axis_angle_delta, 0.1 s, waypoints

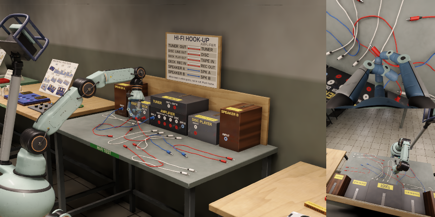R 555 -103 107, -24 -22 -95, 14 96 -25, 13, tips 0 29 102, 8 2 143, -7 -2 142. Base. Camera -935 -1950 745, 66 71 -24, 73 -68 0

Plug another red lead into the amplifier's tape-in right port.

position: -1.1 0.1 0.5; rotation: 0.10 -0.10 -0.99 26.9; gripper: 1.2; thumb: 0.0 0.0 -0.1; index: -1.2 -0.2 -0.6; middle: 1.5 -0.1 -0.9
base: 0.0 0.0 0.0
